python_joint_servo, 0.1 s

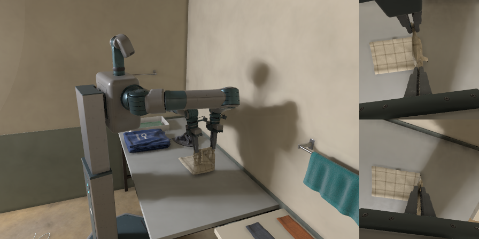R joints 96 31 -120 99 -88 68 -109, 589 -199 178, -6 -8 -100, -9 -99 8, 9. L joints 65 -4 -85 99 57 -95 93, 466 -184 177, 13 -10 -99, -11 -99 8, 4. Torso joints 835. Base. Camera -331 -1260 900, 49 79 -36, 85 -52 2
right.servo_j([1.675, 0.547, -2.097, 1.735, -1.534, 1.187, -1.899])
right.gripper.move(0.009)
left.servo_j([1.129, -0.070, -1.490, 1.730, 0.998, -1.663, 1.623])
left.gripper.move(0.004)
torso.move(0.835)
base.move(0.000, 0.000, 0.000)

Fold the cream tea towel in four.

right.servo_j([1.661, 0.515, -2.098, 1.716, -1.539, 1.189, -1.881])
right.gripper.move(0.005)
left.servo_j([1.115, -0.033, -1.489, 1.756, 0.989, -1.641, 1.615])
left.gripper.move(0.000)
